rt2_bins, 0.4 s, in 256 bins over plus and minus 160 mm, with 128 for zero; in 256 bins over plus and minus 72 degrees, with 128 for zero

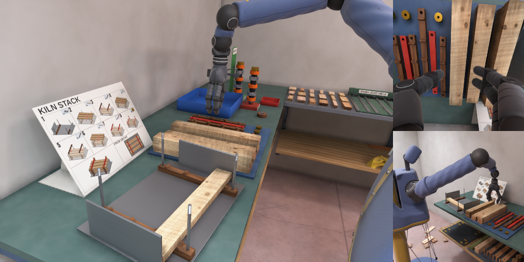R 775 -296 1035, 0 0 -100, -28 96 0, 64, tips 0 -44 176, 15 42 178, -15 43 178. Base. Camera 193 617 1372, 55 -74 -39, -79 -61 5

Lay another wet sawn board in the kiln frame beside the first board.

0 128 128 88 128 128 128 146 128 128 128 128 128 128 128 128 128 128 128 128
